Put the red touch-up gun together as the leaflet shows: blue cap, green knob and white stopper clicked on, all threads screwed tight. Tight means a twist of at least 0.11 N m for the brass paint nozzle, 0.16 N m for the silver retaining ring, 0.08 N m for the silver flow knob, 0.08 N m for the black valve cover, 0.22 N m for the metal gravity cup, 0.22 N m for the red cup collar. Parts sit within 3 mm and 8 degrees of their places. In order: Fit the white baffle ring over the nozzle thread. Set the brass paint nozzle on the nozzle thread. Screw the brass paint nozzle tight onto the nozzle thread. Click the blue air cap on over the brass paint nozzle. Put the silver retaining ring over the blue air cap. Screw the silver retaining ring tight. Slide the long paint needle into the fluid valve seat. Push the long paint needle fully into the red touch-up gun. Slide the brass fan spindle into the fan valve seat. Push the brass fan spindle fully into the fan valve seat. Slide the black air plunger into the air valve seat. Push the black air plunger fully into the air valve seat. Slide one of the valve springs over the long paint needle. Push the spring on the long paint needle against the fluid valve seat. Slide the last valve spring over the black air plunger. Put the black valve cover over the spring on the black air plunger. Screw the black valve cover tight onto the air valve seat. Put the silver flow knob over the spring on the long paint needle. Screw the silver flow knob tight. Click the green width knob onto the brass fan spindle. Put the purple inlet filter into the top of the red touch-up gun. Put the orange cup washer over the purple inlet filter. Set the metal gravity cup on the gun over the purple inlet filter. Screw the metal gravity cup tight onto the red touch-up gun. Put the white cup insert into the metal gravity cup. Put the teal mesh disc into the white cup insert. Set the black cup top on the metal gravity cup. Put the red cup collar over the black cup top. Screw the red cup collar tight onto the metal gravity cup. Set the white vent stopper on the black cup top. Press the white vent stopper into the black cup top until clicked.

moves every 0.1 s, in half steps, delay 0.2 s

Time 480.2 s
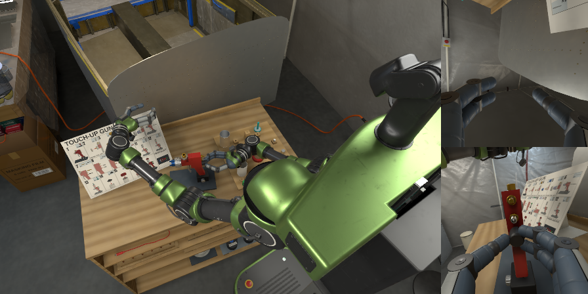C552 R484757429401500487487510599011t500486644i512514646m488514646e597731398 L423701459555511583416504555051t500534645i512467646m488466646e476711354

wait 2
Rt500505498i500496499m500496499
R504498498507500501500t500501500i500499500m500499500
R504500498540500506500t500498500i500502500m500501500
R504500500579500511500t500497500i500503500m500503500
R504500500609500515500t500497500i500503500m500503500
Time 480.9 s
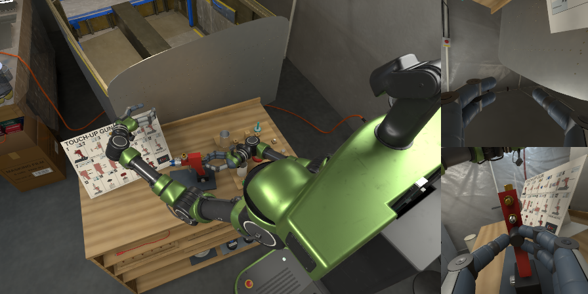C552 R484757429401500487487510599012t500485645i512515646m488515647e598731398 L423701459555511583416504555051t500534645i512467646m488466646e476711354

R503498501615500517500
R503498501585500513500
R502498499546500506500t500498500i500501500m500501500
R502498499516500502500t500498500i500501500m500501500
Rm500501500
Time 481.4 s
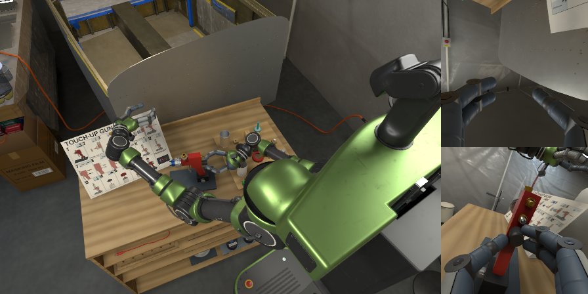C552 R484757429401499486489446583019t500482645i512518646m488518647e601733394 L423701459555511583417504555051t500534645i512467646m488466646e476711354

Ri500501500
hold
hold
hold
Rt500500501i500499500m500498500
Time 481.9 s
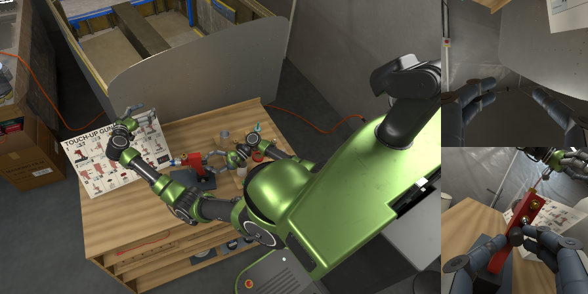C552 R484757429401500486489443581022t500480645i512519646m488519647e601733394 L423701459555511583416504555051t500534645i512467646m488466646e476711354

R504498500497500499500t500504501i500496500m500495500
Rm500495500
R502498499493500499500t500505500i500496500m500495500
R502498499472500497500t500504500i500496500m500496500
R504498498449500494500t500502499i500499500m500498499
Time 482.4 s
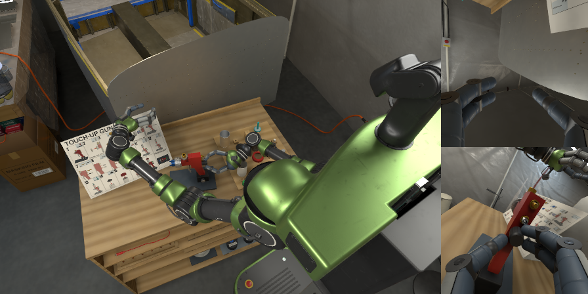C552 R484757430401500486489444582016t500483646i512516646m488516647e601733394 L423701459555511583416504555051t500534645i512467646m488466646e476711354

R504498498431500492500t500508497i500496499m500494498
R501496497421500489500t500512495i500492497m500490496
R502496499418500488500t500512495m500489496
R504496498421500489500t500512495i500491497m500489496
R504496498444500492500
